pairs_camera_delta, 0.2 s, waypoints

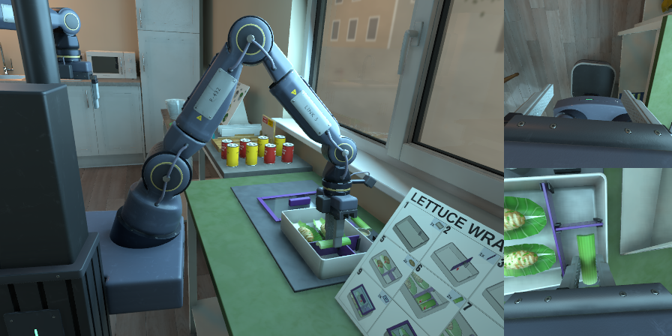R 201 176 803, 0 98 21, 31 20 -93, 24. L -526 -190 962, -5 94 35, 98 -2 19, 110. Base. Camera 530, 5 -93 -35

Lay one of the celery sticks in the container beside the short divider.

R: position x=+0 y=+10 z=+3 grip=-4 | L: position x=+0 y=+0 z=+0 rotation rx=+0.0 ry=+0.0 rz=-0.1 | base forward=+0 left=+0 turn_left=+0.0
